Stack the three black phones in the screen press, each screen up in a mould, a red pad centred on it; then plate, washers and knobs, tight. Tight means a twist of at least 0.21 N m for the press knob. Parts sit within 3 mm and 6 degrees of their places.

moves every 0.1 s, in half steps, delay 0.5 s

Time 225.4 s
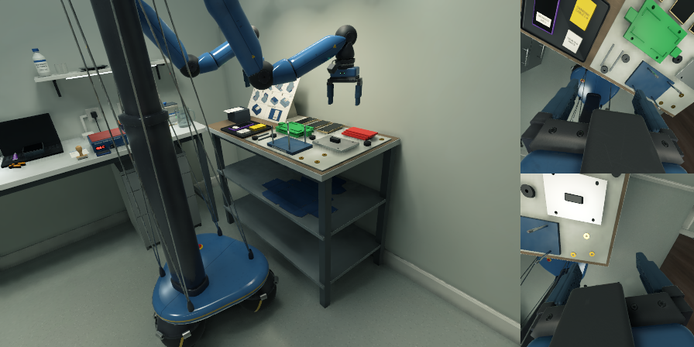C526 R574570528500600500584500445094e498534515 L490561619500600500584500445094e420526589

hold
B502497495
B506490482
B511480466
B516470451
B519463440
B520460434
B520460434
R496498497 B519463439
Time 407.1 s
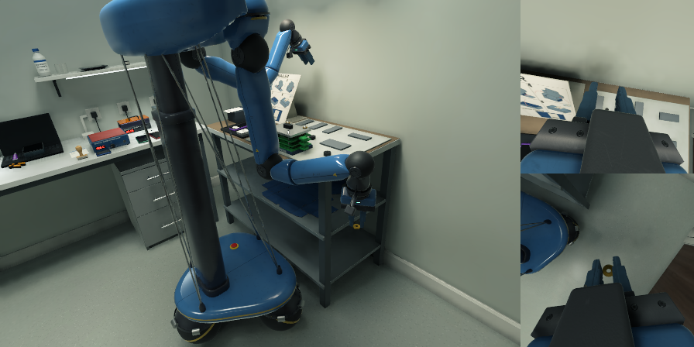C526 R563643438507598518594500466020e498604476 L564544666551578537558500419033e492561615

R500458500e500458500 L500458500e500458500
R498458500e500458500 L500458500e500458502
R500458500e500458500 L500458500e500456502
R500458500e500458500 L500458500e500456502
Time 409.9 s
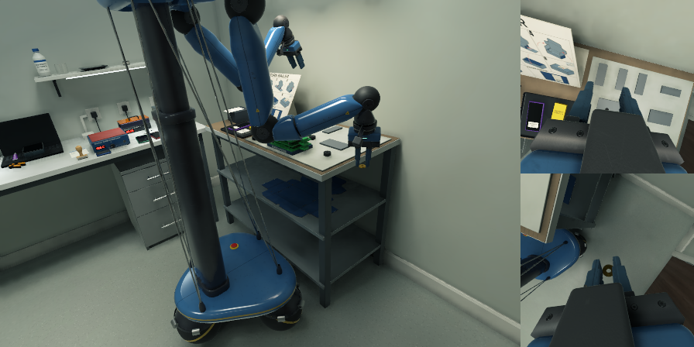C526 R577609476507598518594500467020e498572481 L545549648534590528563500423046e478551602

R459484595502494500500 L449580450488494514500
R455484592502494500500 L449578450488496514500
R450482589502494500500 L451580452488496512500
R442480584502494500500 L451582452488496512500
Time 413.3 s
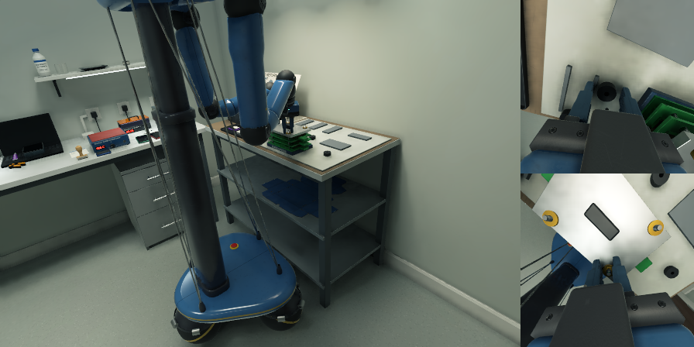C526 R521602557500598520600500500020e489572478 L506623611500600500573500431046e436572574

hold
hold
R500496500 L498494500
R500484500e500484500 L498482500e500484500
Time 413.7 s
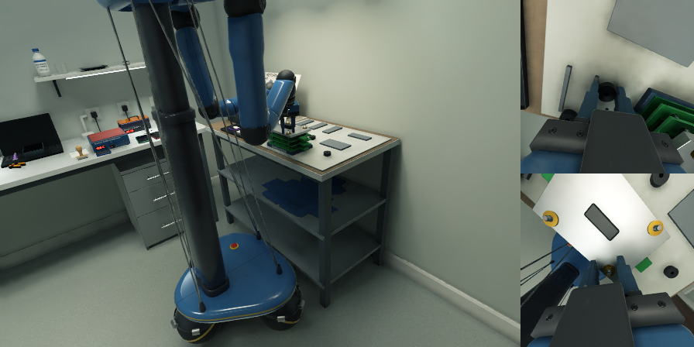C526 R521602557500598520600500500033e489572478 L506624611500600500573500431030e436572574

R500466500e500466500 L500466500e502466500
R500452500e500458500 L502454500e502456500
R498448498e502458502 L500448498e502458500
R498454500e502460502 L500452500e502460500
R500460500e500460500 L500460500e502460500
R500462500e500460500 L500464500e500460500
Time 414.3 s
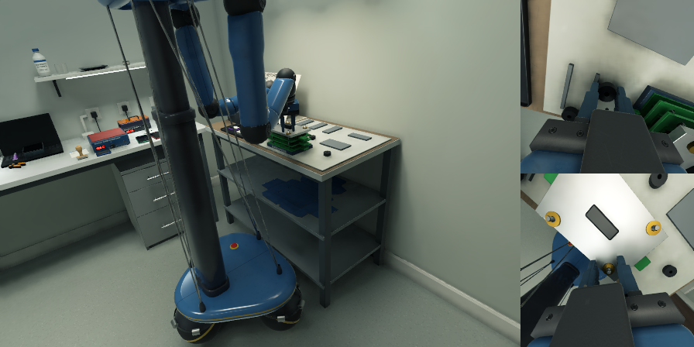C526 R521599557500598520600500500033e489571478 L506621611500600500573500431030e435571574

R500470500e499460496 L500470500e500460500
R500486500e499472496 L498484500e500472500
hold
hold
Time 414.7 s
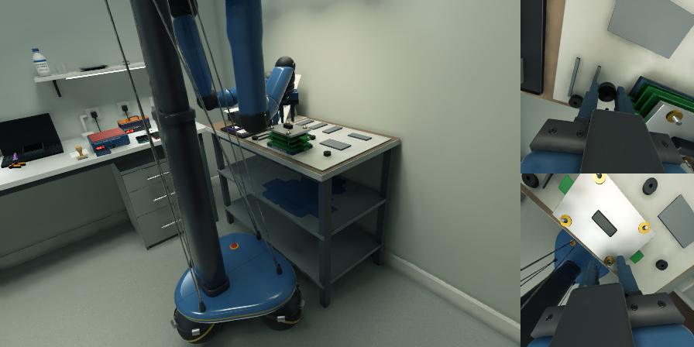C526 R521589557500598520600500500033e489562478 L506610611500600500573500431030e436561574

hold
hold
R516512490498480500513 L500484486500484500500
R536528479494460499500 L499468469500464500500
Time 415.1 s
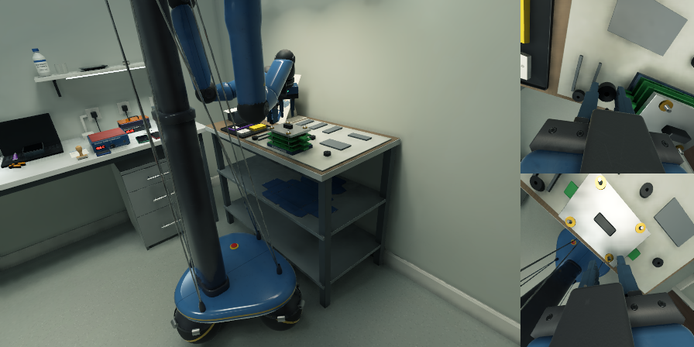C526 R521584557500598520600500500033e489554478 L506605611500600500573500431030e436553574

R553542470492444499500 L497460453500448500500
R566552464490432496500 L497458443500436500500
R571556462491424495500 L499464441500428500500
R573556463491422493500 L497470441498426502500
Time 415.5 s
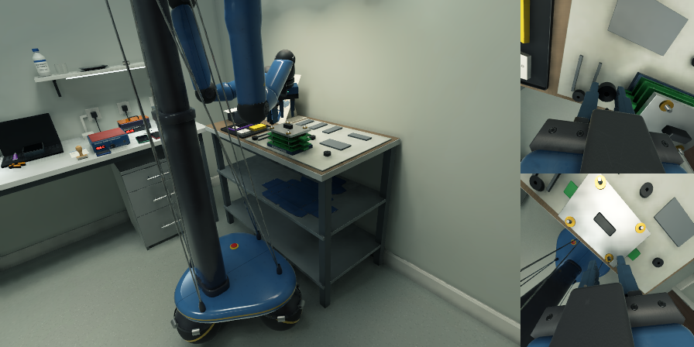C526 R522584557500598520600500502033e489554478 L506605611500600500574500433030e435554574

R575558463491422491500 L497476439498426500500
R575560461493424491500 L497480439498428500500
R573562463494428489500 L497482443498430500500
R566560466496432489500 L498484447500436500500
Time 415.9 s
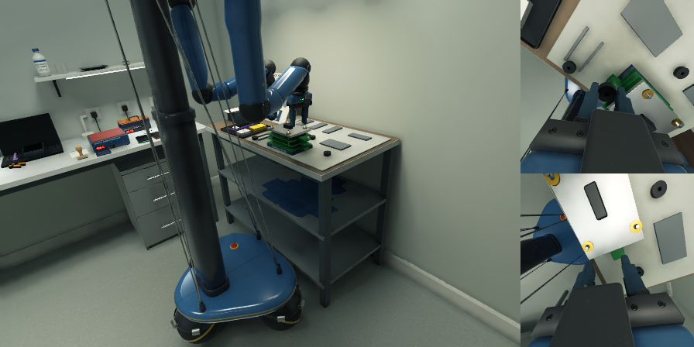C526 R534595550494599512589500546046e490554481 L505596600500600501595500469030e433554572

R550548475497448491500 L498488459500450500500
R535534485499466494500 L498492471498466500500
R517518493499482496500 L498494486498482500500
hold
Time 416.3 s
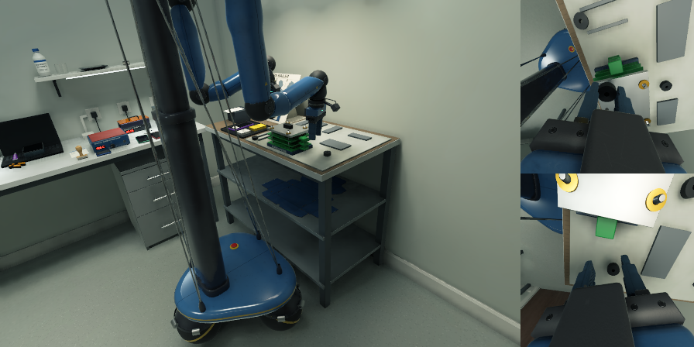C526 R550608542495600503549500587046e494554485 L505591587500600500597500524030e430554570

hold
hold
R498514500 L500514502
R498528498 L498530502
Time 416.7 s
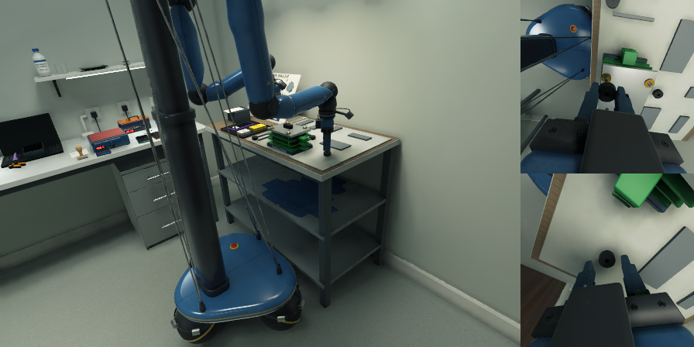C526 R560618537499600500517500599046e498553487 L504589579500600500584500554030e428554570

R498532498 L498532502
R498528500 L498528500
R500516500 L498522500
L500516500
